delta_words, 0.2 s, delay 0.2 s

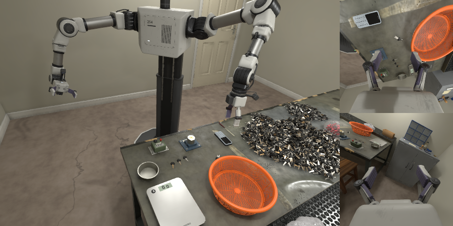R -544 499 903, 60 7 -80, -71 -41 -57, 96. L 323 503 734, -2 99 -10, 16 -10 -98, 74. Camera 727, 3 54 84, 100 -5 0

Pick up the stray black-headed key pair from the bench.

R right 0 tipaway 0 L left 6 down 36 near 17 tipnear 4 cw 25 tipright 2 close 7
